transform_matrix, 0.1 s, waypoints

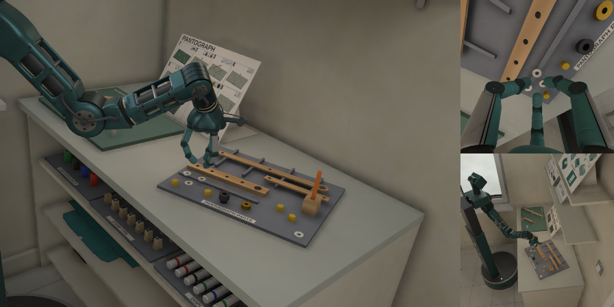R 287 -462 859, 0 1 -100, -96 27 0, 26, tips 0 -21 152, 19 11 152, -18 11 152. Base. Camera -748 -718 1393, 89 16 -43, 23 -97 12
matrix: -0.268 -0.964 -0.003 0.287 -0.964 0.268 0.006 -0.462 -0.005 0.004 -1.000 0.859; gripper: 0.026; thumb: 0.000 -0.021 0.152; index: 0.019 0.011 0.152; middle: -0.018 0.011 0.152
base: 0.000 0.000 0.000

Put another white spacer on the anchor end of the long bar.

matrix: -0.266 -0.964 -0.003 0.287 -0.964 0.266 0.000 -0.464 0.000 0.003 -1.000 0.850; gripper: 0.025; thumb: 0.000 -0.020 0.152; index: 0.018 0.011 0.152
